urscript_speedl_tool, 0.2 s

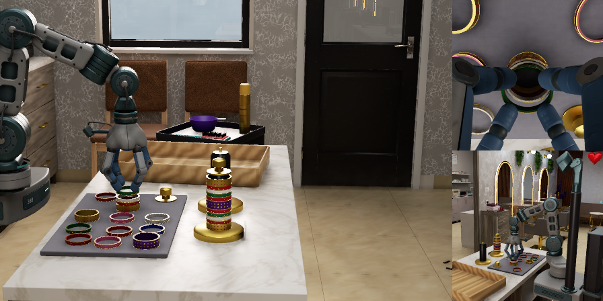R -249 523 1855, 0 100 0, 74 0 67, 39, tips 0 -29 156, 29 0 156, 0 29 156, -29 0 156. Base. Camera 1494, 0 23 97, 100 0 0

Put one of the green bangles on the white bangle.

speedl(in_tool([-0.003, 0.001, 0.003, 0.00, 0.00, 0.00]), a=5)
rq_move(217)
set_thumb([0.000, 0.000, 0.000])
set_index([0.000, 0.000, 0.000])
set_middle([0.000, 0.000, 0.000])
set_ring([0.000, 0.000, 0.000])
set_base([0.000, 0.000, 0.00])
